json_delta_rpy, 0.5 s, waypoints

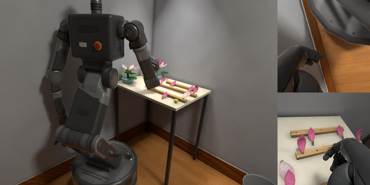R 397 -235 927, 28 14 -95, 41 -91 -1, 39, tips 15 10 124, 15 84 125, 7 43 74, -10 40 66, -21 39 59. L -154 289 415, -67 10 -73, -74 -3 67, 96, tips 15 12 123, 21 -106 124, 4 -106 125, -13 -107 122, -28 -104 102. Base. Camera -910 -615 1256, 87 33 -36, 37 -93 3

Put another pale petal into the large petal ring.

{"right": {"position": {"x": -83.4, "y": -187.0, "z": -25.8}, "rotation": {"roll": -1.8, "pitch": 3.3, "yaw": -32.5}, "thumb": {"thumb_x": 0.0, "thumb_y": -0.6, "thumb_z": 0.0}, "index": {"index_x": 0.0, "index_y": 0.2, "index_z": 0.0}, "middle": {"middle_x": 0.0, "middle_y": 0.0, "middle_z": 0.1}, "ring": {"ring_x": 0.0, "ring_y": 0.4, "ring_z": 0.1}, "little": {"little_x": 0.3, "little_y": 0.0, "little_z": 0.1}}, "left": {"position": {"x": -0.2, "y": -0.2, "z": 0.0}}, "base": {"forward": 0.1, "left": 0.1, "turn_left": 0.0}}
